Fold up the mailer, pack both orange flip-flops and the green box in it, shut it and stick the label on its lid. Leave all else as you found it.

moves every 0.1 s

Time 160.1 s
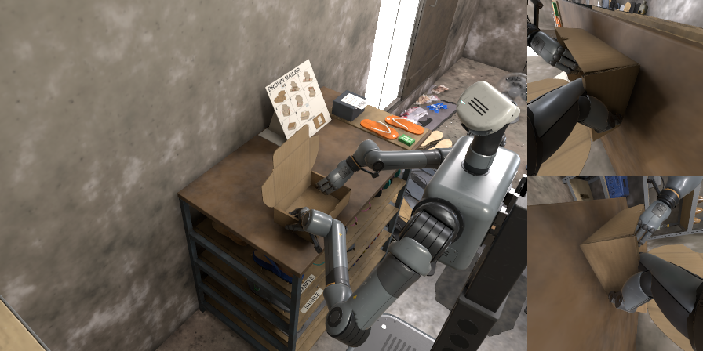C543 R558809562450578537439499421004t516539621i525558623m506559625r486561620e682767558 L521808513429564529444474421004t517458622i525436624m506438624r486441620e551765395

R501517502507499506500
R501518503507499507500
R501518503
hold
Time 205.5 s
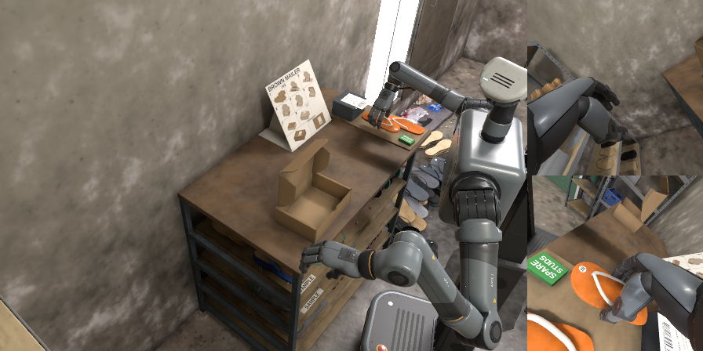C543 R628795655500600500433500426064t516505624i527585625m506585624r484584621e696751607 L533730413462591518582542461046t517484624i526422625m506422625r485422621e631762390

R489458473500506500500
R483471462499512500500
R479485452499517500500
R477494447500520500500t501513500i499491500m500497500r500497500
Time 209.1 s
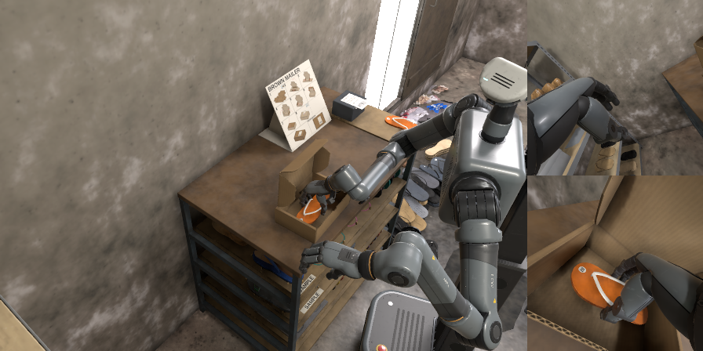C543 R544805533501600500420500561062t516506624i527583625m506584624r484583621e630769580 L533730413462591518582542461046t517484624i526422625m506422625r485422621e631762390

R500512500e502501501
R500506500
hold
hold
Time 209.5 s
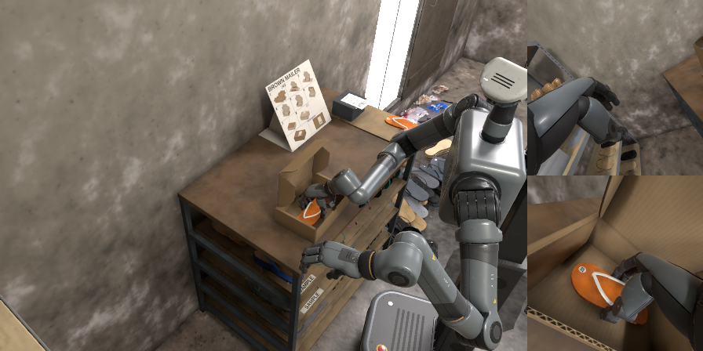C543 R544810533500600500420500561062t516506624i527583625m506584624r484583621e631769580 L533730413462591518582542461046t517484624i526422625m506422625r485422621e631762390

hold
R500500500500500500500
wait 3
Rt500510499i500494499
R500501501t500504500i500497500m500499500r500499500
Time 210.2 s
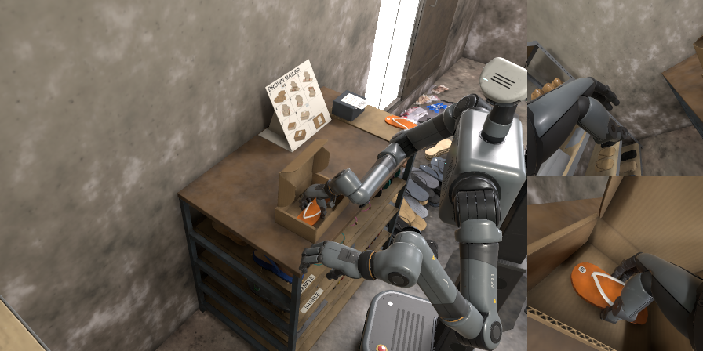C543 R544810533499600500420499561062t516506624i527583625m506584624r484583621e631769580 L533730413462591518582542461046t517484624i526422625m506422625r485422621e631762390

Rt500499500i500501500m500501500r500501500
R500501501500500499500
Rt500499500i500502500m500503500r500502500
Rt500499500i500503500m500503500r500503500
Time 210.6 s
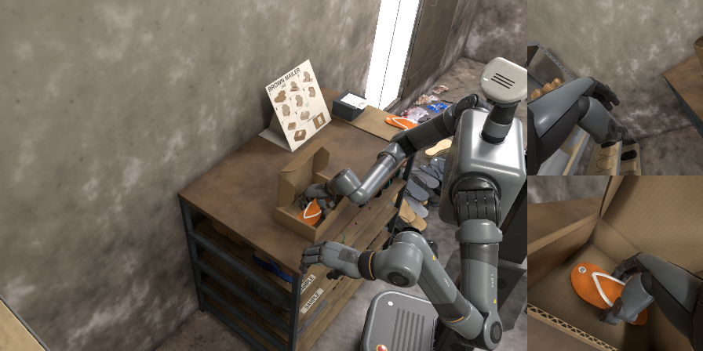C543 R544810533500600500420500561067t516502623i527585625m506585624r484584621e631769580 L533730413462591518582542461046t517484624i526422625m506422625r485422621e631762390

Rt500497500i501506500m500506500r500505500
Rt501493500i501511500m500511500r499510500
R500501500i501512499m500512500r499509500
Rt501498500m500511500
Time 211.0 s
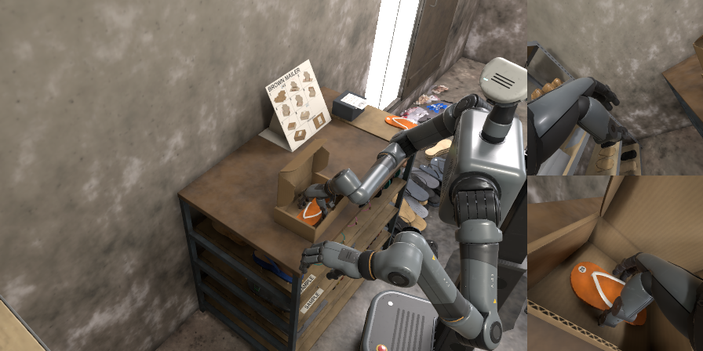C543 R544810533500600500420500561084t517496623i528597625m506595624r483594621e631769580 L533730413462591518582542461046t517484624i526422625m506422625r485422621e631762390

Rt500502500i500501500
Ri500497500
hold
R500495500i500498500m500501500
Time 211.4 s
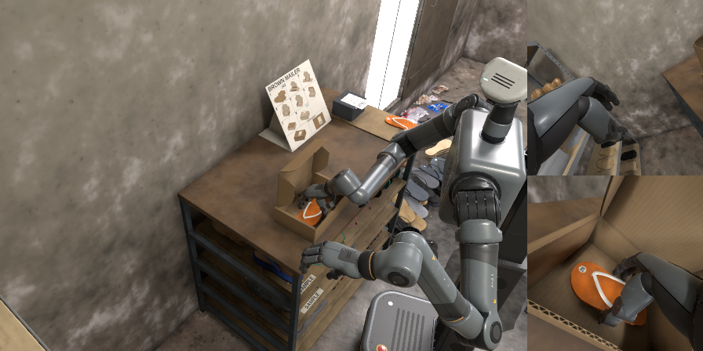C543 R544810533500600500420500561082t517498624i528595624m506600624r483595621e630769580 L533730413462591518582542461046t517484624i526422625m506422625r485422621e631762390

R500488500m500500501
R501473499m500496500
R503459499
R513454497m500496500e495494503
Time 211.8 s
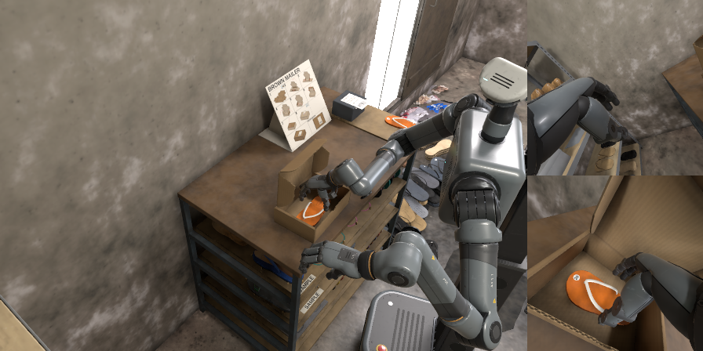C543 R545796533500600500421500561081t517498624i528595624m506596624r483595621e629768580 L533730413462591518582542461046t517484624i526422625m506422625r485422621e631762390

R526458495e500497505
R529471497501500498500
R526485500501500496500
R523492501502500496500
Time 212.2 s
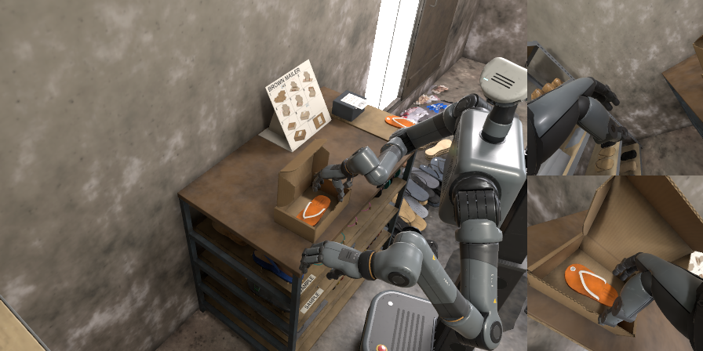C543 R557785532503600501421502561080t517498624i528595624m506595625r483595621e630768582 L533730413462591518582542461046t517484624i526422625m506422625r485422621e631762390

R521493499502499496500e487472526
R521494501502500495500e476449542
R527495518502501491500e487448543
R536496536503501486500e506454544
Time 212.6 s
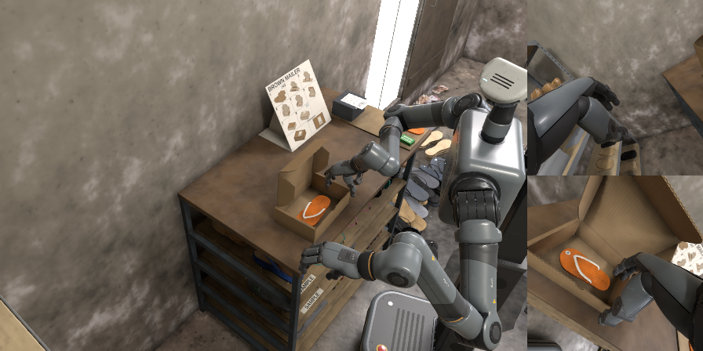C543 R568782537513599504421508561080t517498624i528595624m506595625r483595621e625752596 L532730413462591518582542461046t517484624i526422625m506422625r485422621e631763390

R541496547502500483500e522457545
R541497552499499482500e537466542
R534498554493495485500
R523499556487490492500
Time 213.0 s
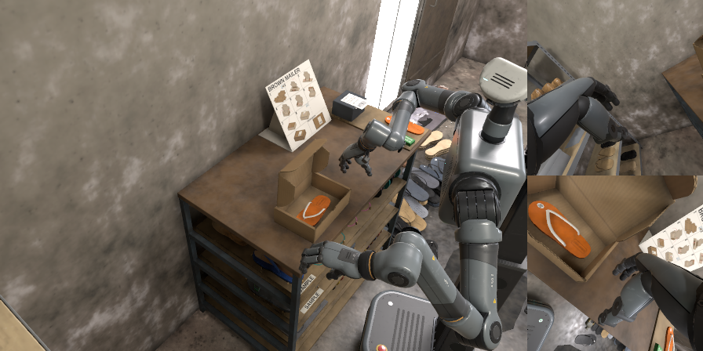C543 R584781556533594502422526557080t517498624i528595624m506595625r483595621e642737615 L533730413462591518582542461046t517484624i526422625m506422625r485422621e631762390

R514498547486488498500e574488522
R508498534490490503500e560517503
R505500528494493505500e547523495
R504500526495494505500e542508497
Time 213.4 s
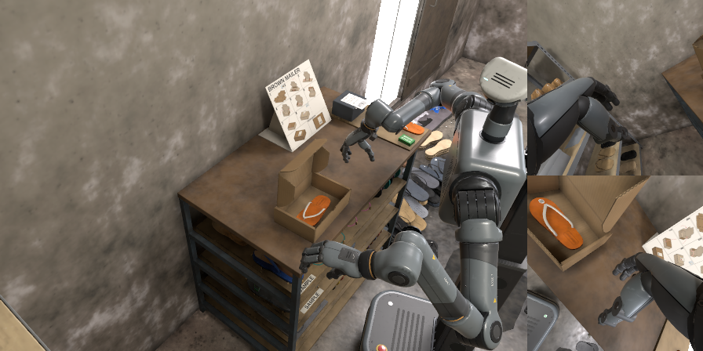C543 R589781575531595491413532538080t517498624i528595624m506595625r483595621e669738619 L533730413462591518582542461046t517484624i526422625m506422625r485422621e631762390

R504500526494494505500e539491500
R504499526494494506500
R506499526495493506500
R514499527496491507500e543486493
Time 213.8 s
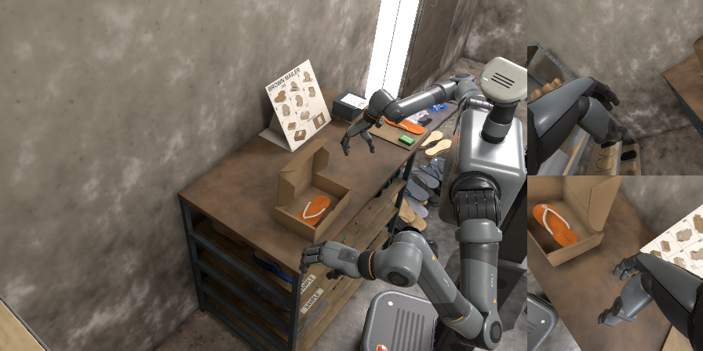C543 R591781586524596486407527526080t517498624i528595624m506595625r483595621e686732619 L533730413462591518582542461046t517484624i526422625m506422625r485422621e631762390

R521499527496490508500e550505483
R526499528497490508500e550525473
R528499531497490508500e545528468
R534499534498488509500
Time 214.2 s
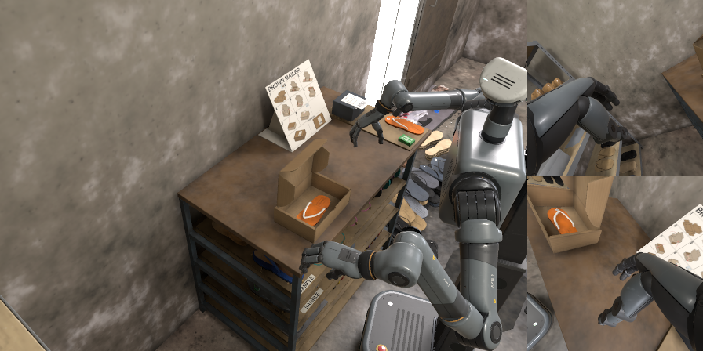C543 R602780599513598483401514509080t517498624i528595624m506595625r483595621e707739608 L533730413462591518582542461046t517484624i526422625m506422625r485422621e631762390

R549499538499481510500
R560498541501476511500e541515455
R560497539504474510500e527515462
R555498535505473507500
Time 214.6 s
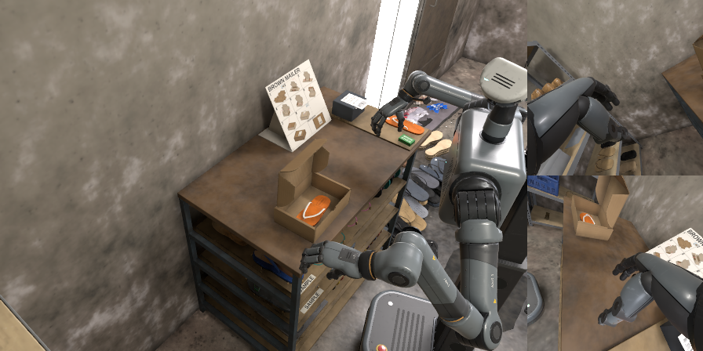C543 R627779616502599490403499475080t517498624i528595624m506595625r483595621e725746589 L533730413462591518582542461046t517484624i526422625m506422625r485422621e631762390

R549501533506473504500
R543507530506475503500
R537517525506478501500
R530527521505481500500
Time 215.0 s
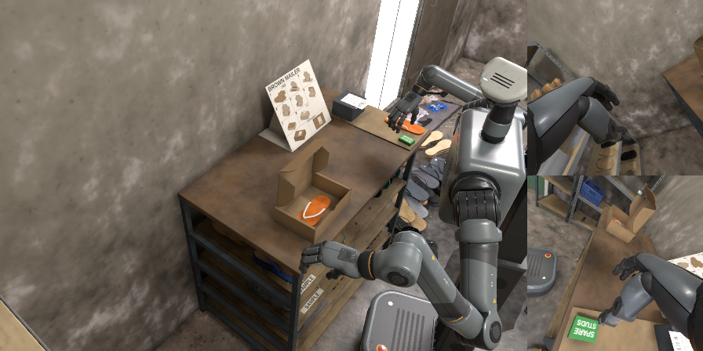C543 R646784629499600499418498443080t517498624i528595624m506595625r483595621e727746586 L533730413462591518582542461046t517484624i526422625m506422625r485422621e631762390

R522536519503486499500
R515539518501490499500
R511536515500493499500
R507527510500495499500
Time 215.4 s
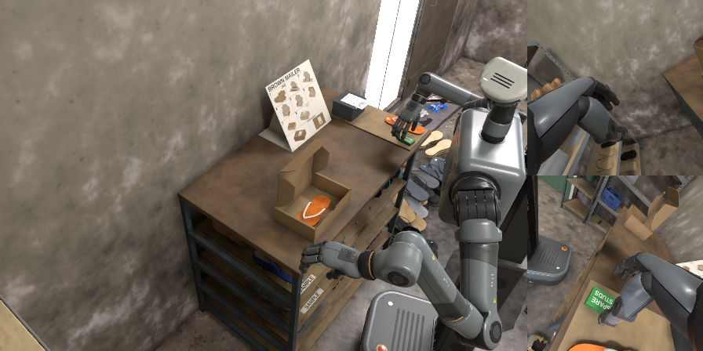C543 R652799635500600499427499432080t517498624i528595624m506595625r483595621e724748588 L533730413462591518582542461046t517484624i526422625m506422625r485422621e631762390

R504513504
hold
hold
R499499500
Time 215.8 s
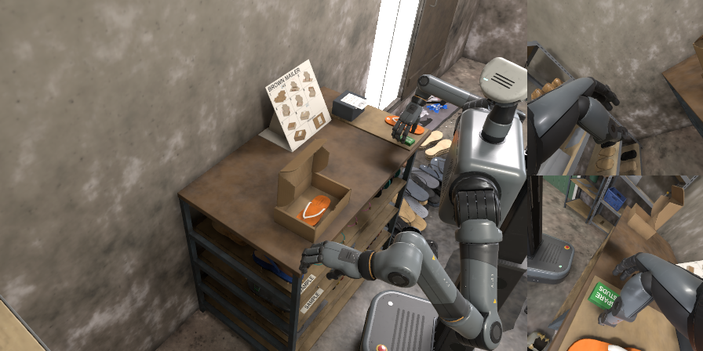C543 R653802636500600500428500430080t517498624i528595624m506595625r483595621e723748589 L533730413462591518582542461046t517484624i526422625m506422625r485422621e631762390

R500501501t500505500i499494500m500496500r500496500
R502503502m500495500r500495500
R504504502t500505500i499494500m500495500
R503504501t500505500i499494500m500495500r500495500
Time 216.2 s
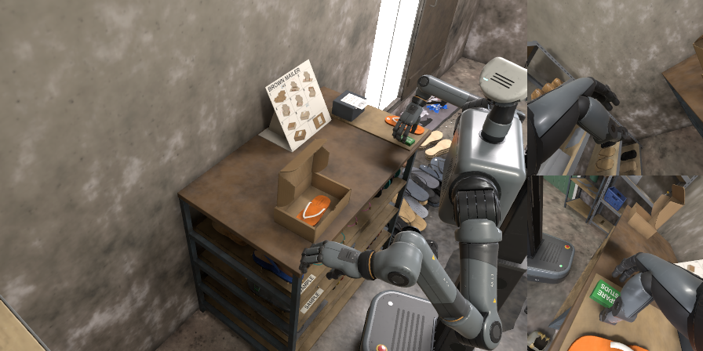C543 R654803637500600500428500431070t517503624i527589624m506590625r483591621e723748589 L533730413462591518582542461046t517484624i526422625m506422625r485422621e631762390

R501504500t500505500i499494500m500495500r500495500
R499505500t500505500i499494500m500495500r500495500
R499507500t500505500i499495500m500495500r500495500
R500507500t500504500i499495500m500495500r500495500
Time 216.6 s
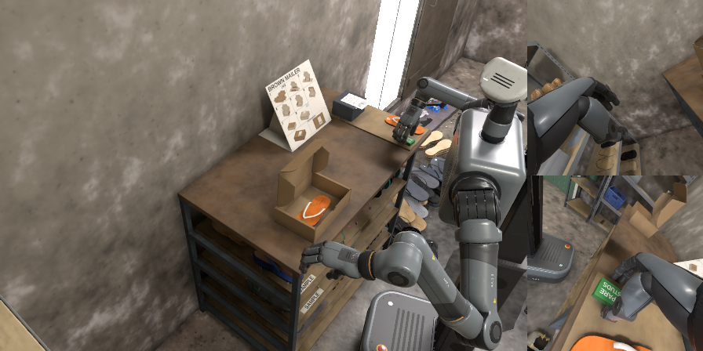C543 R654806637500600500428500431058t517509624i527582625m506585625r484585621e723749589 L533730413462591518582542461046t517484624i526422625m506422625r485422621e631762390

R500506500t500504500i500495500m500495500r500495500
R500505500t500504500i500495500m500495500r500495500
Rt500504500i500495500m500495500r500495500
R500501500t500504500i500495500m500495500r500495500
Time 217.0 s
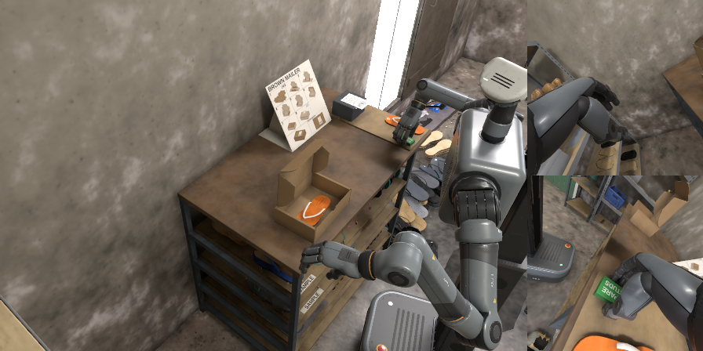C543 R654808637500600500428500431048t517513624i526576625m506578625r485579621e722750588 L533730413462591518582542461046t517484624i526422625m506422625r485422621e631762390

Rt500504500i500495500m500495500r500495500
Rt500504500i500496500m500495500r500495500
Rt500504500i500496500m500495500r500495500
Rt500504500i500495500m500495500r500495500
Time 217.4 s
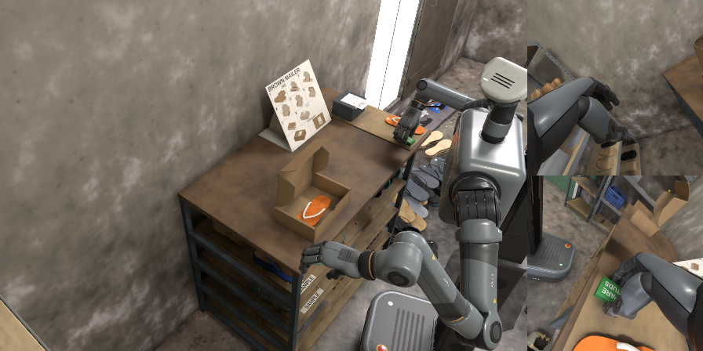C543 R654808637500600500428500431038t517517624i526571625m506572625r485572621e722750588 L533730413462591518582542461046t517484624i526422625m506422625r485422621e631762390

Rt500499500i500501500m500495500r500495500
Rt500503500i500499500m500499500r501494500
Rt500508499i500497499m500500499
Rt501513498i500494499m500499499r500499500
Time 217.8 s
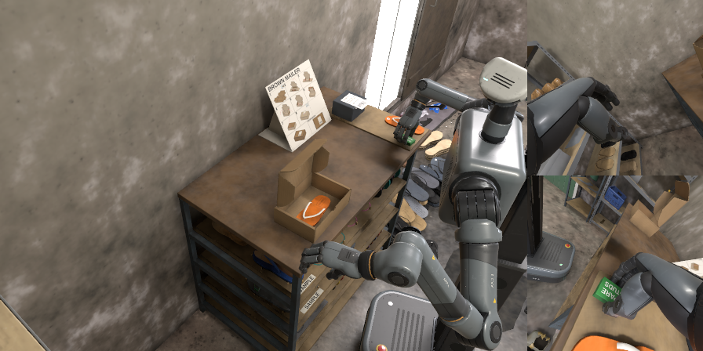C543 R654808637500600500428500431037t517517624i526570625m506571625r486568622e722750588 L533730413462591518582542461046t517484624i526422625m506422625r485422621e631762390

Rt500509498i500497499m500499499r500498499
R500497500t500508499
R500488499i500496499r500498499
R499477498
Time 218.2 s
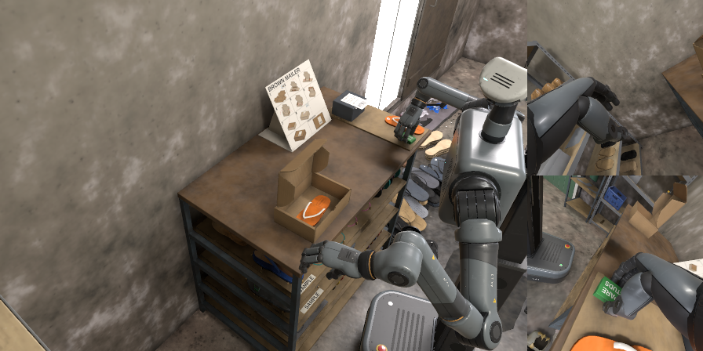C543 R654806637500600500428500431036t517518623i526570624m506571624r485569621e723749588 L533730413462591518582542461046t517484624i526422625m506422625r485422621e631762390

R496464495r500499500e507488502
R491456490500501500500
R486454483500503500500
R480461476499507500500t500509499r500498499
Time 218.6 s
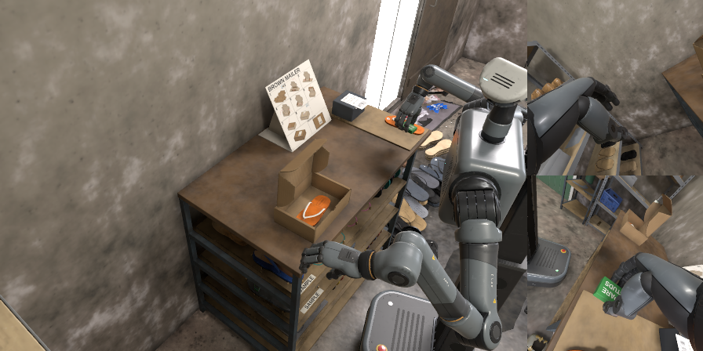C543 R649786631500600500426500433036t517518623i526570624m506571624r485570621e726745588 L533730413462591518582542461046t517484624i526422625m506422625r485422621e631762390

R471475467499513500500t500510498i500495499
R464488464498518499500t500511498m500498499
R459496466495520499500
R456500470494521498500t500510499r500499500
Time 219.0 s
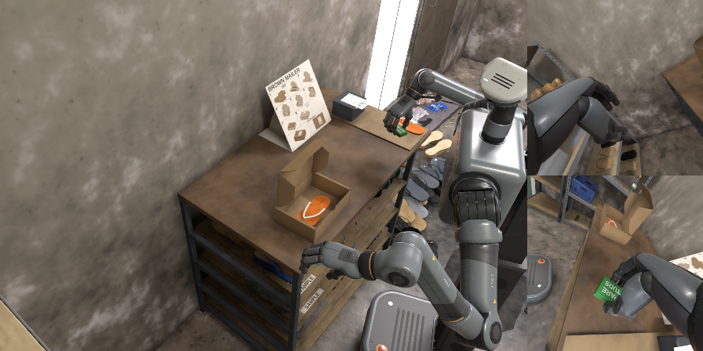C543 R635780618501600497412499452036t517519623i526570624m506571624r485570621e727746586 L533730413462591518582542461046t517484624i526422625m506422625r485422621e631762390

R453502472494522496500
R450502471495522495500
R446501468496521493500
R445501466498520492500
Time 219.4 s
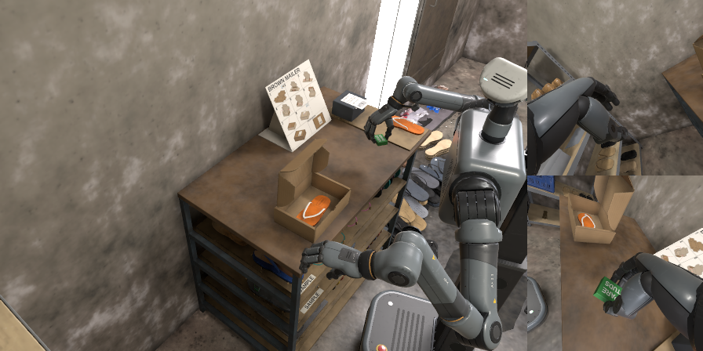C543 R613781604508599487402505483036t517518624i526570624m506571624r485570621e719745596 L533730413462591518582542461046t517484624i526422625m506422625r485422621e631762390

R449501465500518491500
R452501464501515491500e447483541
R461501461503514489500e440487535
R473501456505514487500e435508520
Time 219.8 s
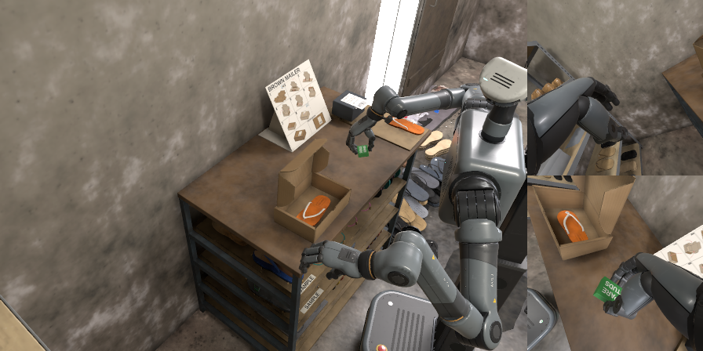C543 R593781587520597485403521507036t517519624i526570624m506571624r485570621e695739614 L533730413462591518582542461046t517484624i526422625m506422625r485422621e631762390

R480501451507514486500e427522508
R484500446510515488500e422523500
R487500444516516491500e417522489
R483501447517516499500e420513483
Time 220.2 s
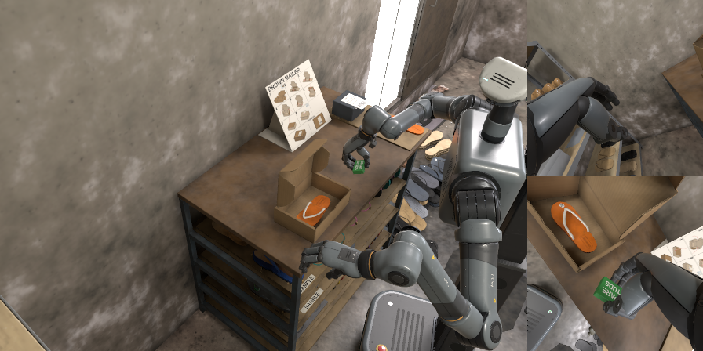C543 R585781561535594496414534537036t517519624i526570624m506571624r485570621e661749614 L533730413462591518582542461046t517484624i526422625m506422625r485422621e631762390

R474502454514515508500e430499483
R467503461509513514500e445500479
R462504466504511517500e459507475
R460507473500509518500
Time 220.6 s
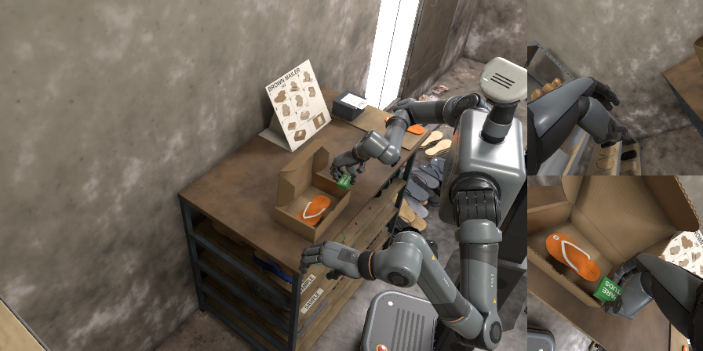C543 R569783545514599503418510556036t517519624i526570624m506571624r485570621e635751604 L533730413462591518582542461046t517484624i526422625m506422625r485422621e631762390

R459509481497507517500
R463510491497504512500
R468510501498501506500
R479507506
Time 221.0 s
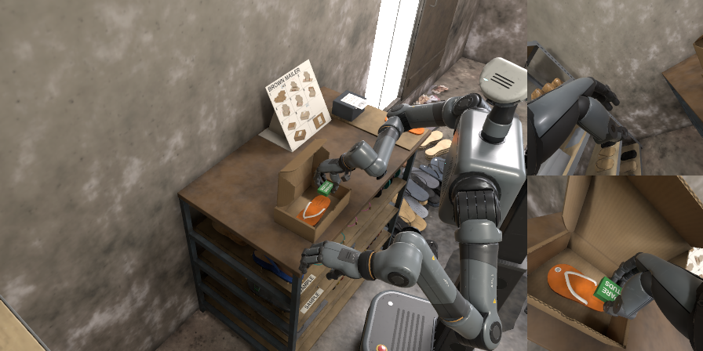C543 R553787541500600501420500560036t517519624i526570624m506571624r485570621e628753598 L533730413462591518582542461046t517484624i526422625m506422625r485422621e631762390

R491503505
hold
hold
hold
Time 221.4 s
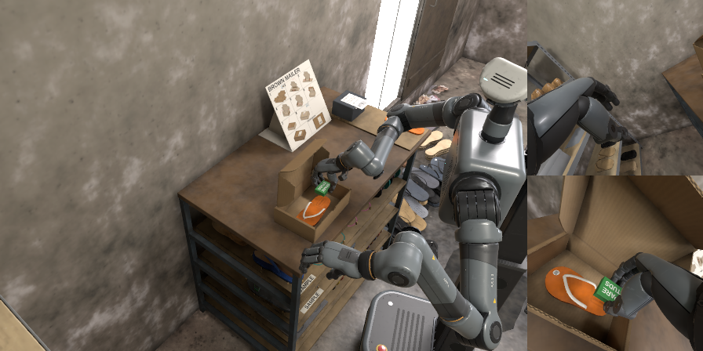C543 R552787542500600500420500560036t517519624i526570624m506571624r485570621e628753598 L533730413462591518582542461046t517484624i526422625m506422625r485422621e631762390

hold
R500515506500501500500e505500503
R500530511e510503505
R500538509t502510498m500498500r500497499
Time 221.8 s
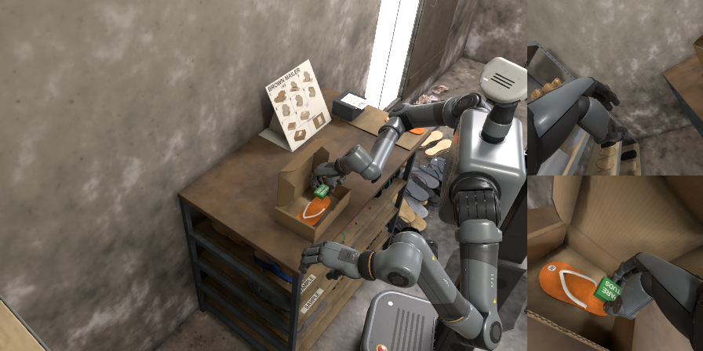C543 R552796545500600500421500561036t517519624i526570624m506571624r485570621e631753599 L533730413462591518582542461046t517484624i526422625m506422625r485422621e631762390

R501539503
R500529500
R500517500
R500507500
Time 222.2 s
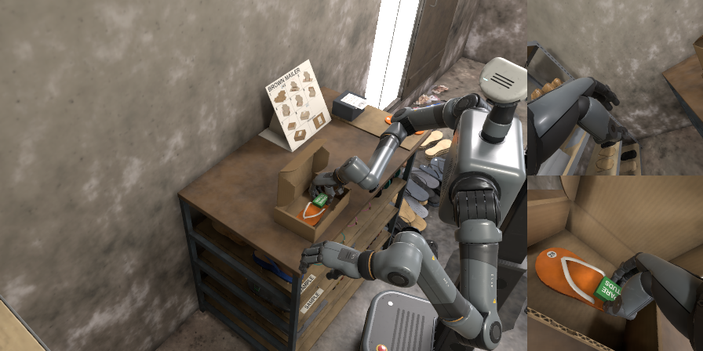C543 R552807545500600500421500561036t518519623i526570624m506571624r485569621e633757598 L533730413462591518582542461046t517484624i526422625m506422625r485422621e631762390

hold
hold
Rt499510499r500499500
R500501500
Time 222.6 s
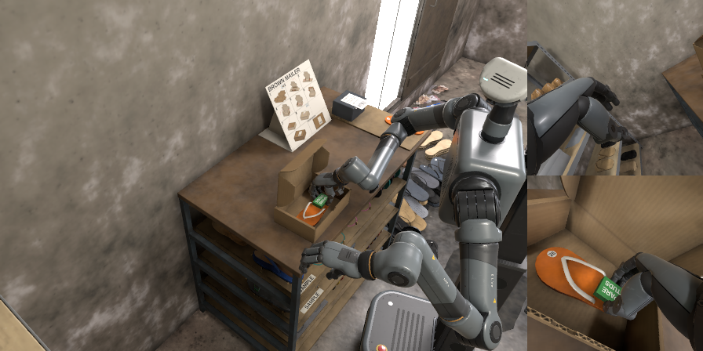C543 R552807545500600500421500561036t517519623i526570624m506571624r485570621e633757598 L533730413462591518582542461046t517484624i526422625m506422625r485422621e631762390

R500503500
R500505500
R501500500
hold
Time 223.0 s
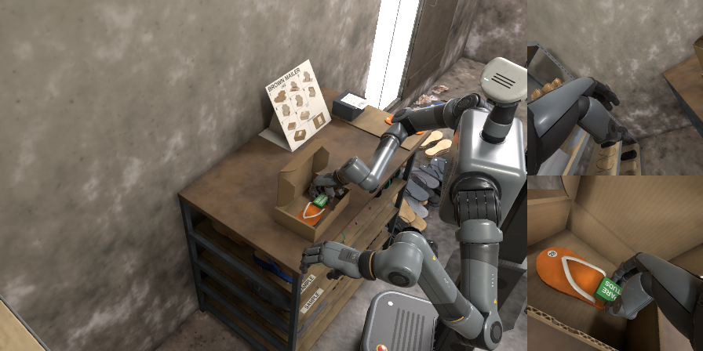C543 R552807545500600500421500561036t516519624i526570624m506571625r485570621e634757598 L533730413462591518582542461046t517484624i526422625m506422625r485422621e631762390

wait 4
Rt501506499i500497500m500499500
Rt500501500i500499500m500499500r500499500
Rt500499500i500501500m500501500r500501500
Rt500499500i500502500m500502500r500502500
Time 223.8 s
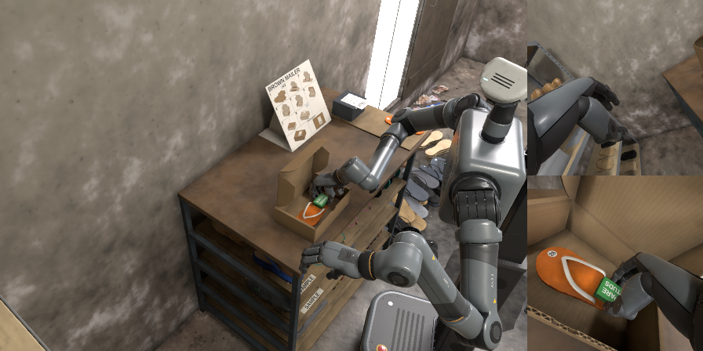C543 R552807545500600500421500561037t516517624i526571625m506571625r485570621e634757598 L533730413462591518582542461046t517484624i526422625m506422625r485422621e631762390

Rt500498500i500503500m500503500r500503500
Rt500498500i500503500m500503500r500503500
Rt500493500i501508500m500509500r499510500
Rt500489500i501513500m500514500r499513500
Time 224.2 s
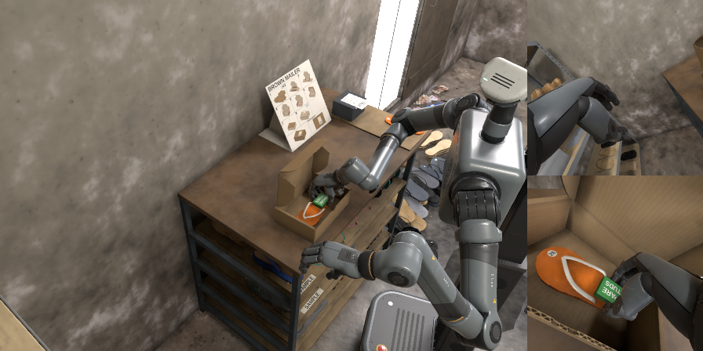C543 R552807545500600500421500561049t516513624i526577625m506578625r485578621e634757598 L533730413462591518582542461046t517484624i526422625m506422625r485422621e631762390

Rt500485500i502517500m500517500r499515500
Rt500484500i502518500m500518500r498518500
Ri501513500
Rr499509499
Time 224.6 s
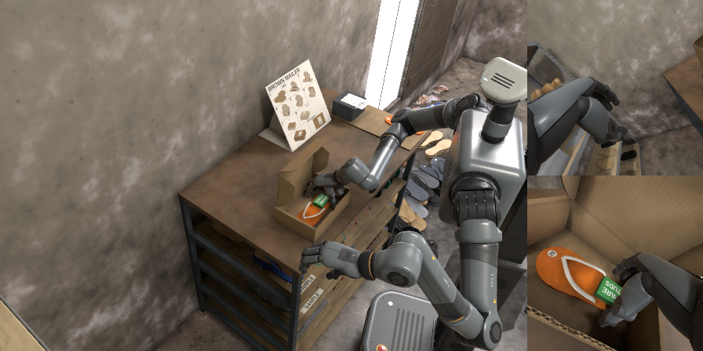C543 R552807545500600500421500561084t516496624i528596625m506597625r483596622e634757598 L533730413462591518582542461046t517484624i526422625m506422625r485422621e631762390

hold
Rr500501500
hold
hold
R500499500
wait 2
